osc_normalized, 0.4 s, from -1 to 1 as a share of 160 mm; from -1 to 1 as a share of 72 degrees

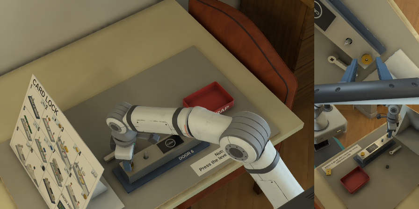R 532 327 892, 0 -1 -100, -84 55 0, 40. Camera -289 591 2261, 56 -25 -79, -45 -89 -3

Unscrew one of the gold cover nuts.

[0.000, -0.002, -0.112, 0.000, 0.006, 0.000, 0.74]
